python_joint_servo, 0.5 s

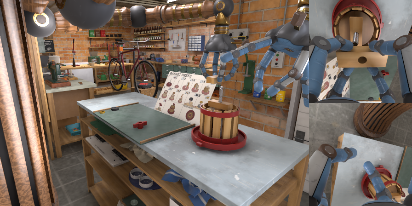R joints 83 111 -103 108 -52 90 138, 456 -498 328, -39 23 -89, 53 85 -1, 27, tips 0 -24 179, 146 0 158, 0 23 179, -146 0 157. L joints -2 95 -92 73 -84 90 -60, 674 -207 304, -2 0 -100, -70 -71 1, 54, tips 0 38 177, 36 2 177, -2 -36 177, -37 -2 177. Torso joints 465. Base. Camera -117 -721 439, 61 74 -27, 77 -64 -2
right.servo_j([1.449, 1.945, -1.791, 1.877, -0.915, 1.570, 2.408])
right.gripper.move(0.027)
right.move_thumb(0.000, -0.024, 0.179)
right.move_index(0.146, 0.000, 0.158)
right.move_middle(0.000, 0.023, 0.179)
right.move_ring(-0.146, 0.000, 0.157)
left.servo_j([-0.033, 1.667, -1.597, 1.272, -1.459, 1.576, -1.043])
left.gripper.move(0.054)
left.move_thumb(0.000, 0.038, 0.177)
left.move_index(0.036, 0.002, 0.177)
left.move_middle(-0.002, -0.036, 0.177)
left.move_ring(-0.037, -0.002, 0.177)
torso.move(0.465)
base.move(0.000, 0.000, 0.000)

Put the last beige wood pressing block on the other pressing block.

right.servo_j([1.450, 1.945, -1.791, 1.877, -0.914, 1.570, 2.409])
right.move_thumb(0.000, -0.023, 0.179)
right.move_index(0.145, 0.000, 0.158)
right.move_ring(-0.146, 0.000, 0.158)
left.servo_j([-0.065, 1.660, -1.606, 1.217, -1.481, 1.561, -1.122])
left.gripper.move(0.039)
left.move_thumb(0.000, 0.031, 0.175)
left.move_index(0.027, -0.008, 0.173)
left.move_middle(0.007, -0.027, 0.173)
left.move_ring(-0.028, 0.008, 0.174)
